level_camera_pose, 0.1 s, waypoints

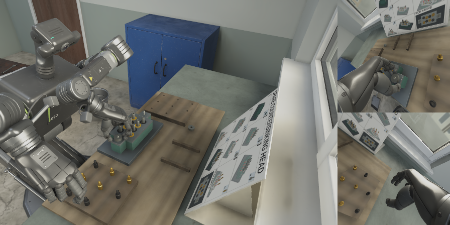R -211 470 313, 0 100 1, 90 0 -43, 47, tips 15 16 124, 24 78 126, 7 77 126, -10 40 66, -21 39 60. L -150 542 576, 0 100 0, -92 0 -38, 35, tips 15 -22 124, 24 -72 125, 7 -70 125, -10 -40 66, -21 -39 60. Base. Camera 633, 3 60 80, 100 -5 0
R447617328500600501590500457047t500500500i500500500m500500500r500500500l500500500 L463636394500600500408500462035t500500500i500500500m500500500r500500500l500500500 B500500500

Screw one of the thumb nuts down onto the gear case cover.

R447617329501600501590500457047t500501500i501500500r500500499 L463636395500600500407500462035m499499500r500500501l500499499 B500500501
